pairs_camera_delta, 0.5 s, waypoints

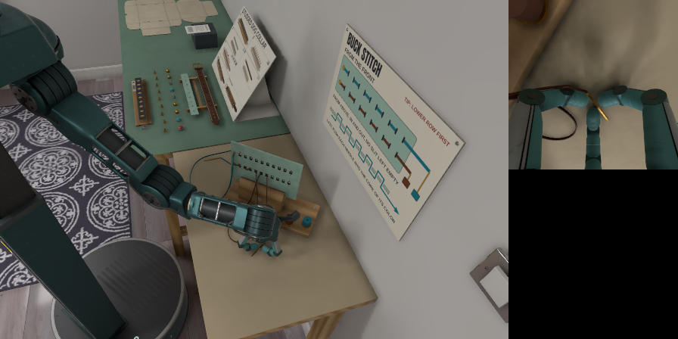R 18 222 1004, -4 67 74, -23 71 -66, 16, tips 0 -16 137, 14 8 137, -14 8 136. Base. Camera 889, 4 -67 -74

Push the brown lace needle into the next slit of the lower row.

position x=+4 y=+0 z=+6 rotation rx=+0.0 ry=+0.1 rz=+0.0 grip=-3 thumb thumb_x=+0 thumb_y=+3 thumb_z=+0 index index_x=-2 index_y=-1 index_z=+1 middle middle_x=+2 middle_y=-1 middle_z=+1 | base forward=+0 left=+0 turn_left=+0.0
